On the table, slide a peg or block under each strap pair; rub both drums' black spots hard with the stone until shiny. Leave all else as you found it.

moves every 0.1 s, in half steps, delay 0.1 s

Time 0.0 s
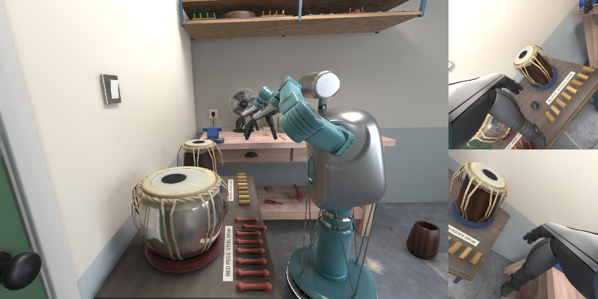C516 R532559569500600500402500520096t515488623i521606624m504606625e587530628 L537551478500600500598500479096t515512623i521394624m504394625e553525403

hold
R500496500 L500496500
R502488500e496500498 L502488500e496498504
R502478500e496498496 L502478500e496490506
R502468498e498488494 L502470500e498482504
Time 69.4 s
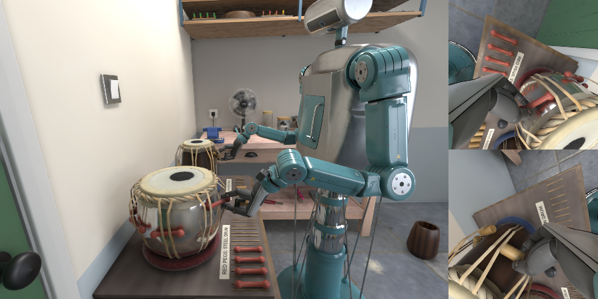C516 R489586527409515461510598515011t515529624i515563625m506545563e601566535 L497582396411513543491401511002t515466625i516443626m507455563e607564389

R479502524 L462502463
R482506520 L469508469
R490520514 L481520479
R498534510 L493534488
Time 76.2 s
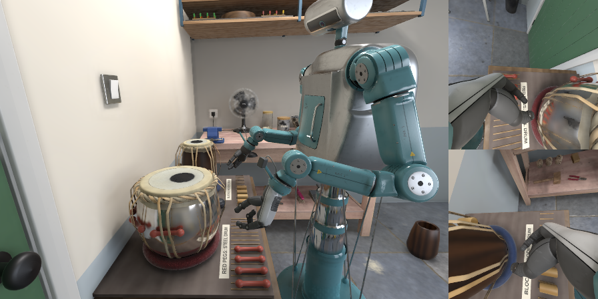C516 R504600523426553458512571570019t515523624i515571625m506543574e607565541 L509591391425550545492427568010t515471625i516435625m506457574e614561380

R530514473532484479500 L521520514468514481500
R530518473530484479500 L519524513468512481500
R530520473531484477500 L519528513468512481500
R530522473532484479500e471498499 L519532515468514481500
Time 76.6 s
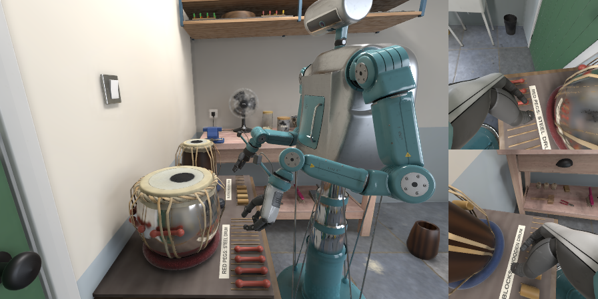C516 R512604517442574467512548587019t515523624i515571625m506543574e603566538 L515597393439571536491449586010t515471625i516435625m506457574e611562380

R530524473532484479500e467496506 L519534515468514481500
R531528477532486479500e470498495 L516538517468514481500
R529528474530486479500e476502479 L514540518468514481500
R525526475525486482500 L514542518468514481500
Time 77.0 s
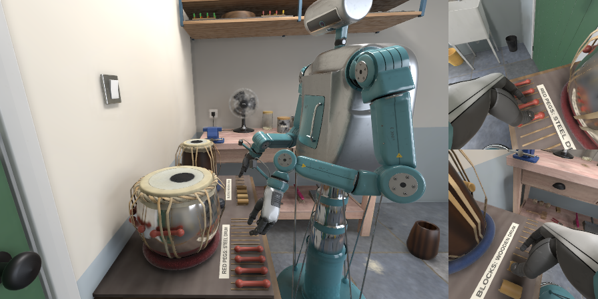C516 R519610512457588481508525597019t515523624i515571625m506543574e597565537 L519605396452585523495472596010t515471625i516435625m506457574e607563382

R520520480520490487500 L512544518469512484500
R513512489513494491500 L511540515473510485500
L507532512478508488500
R500502500 L504518507487506493500
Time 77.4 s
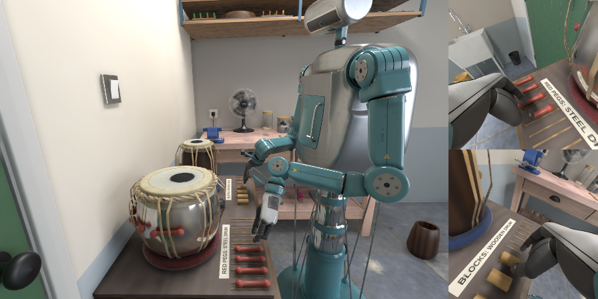C516 R523614509466593490503512599019t515523624i515571625m506543574e595565534 L522614399464593507501493600010t515471625i516435625m506457574e603564387

hold
hold
hold
hold
R500516500 L500516500e497500497
